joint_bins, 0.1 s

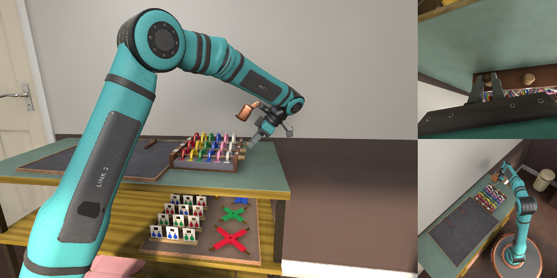R joints 60 24 89 32 89 -138, 525 -583 40, 30 53 -79, -93 36 -11, 17. Camera -340 -292 314, 95 -13 -27, -14 -99 -3

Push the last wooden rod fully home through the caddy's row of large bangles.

128 128 128 128 128 128 1
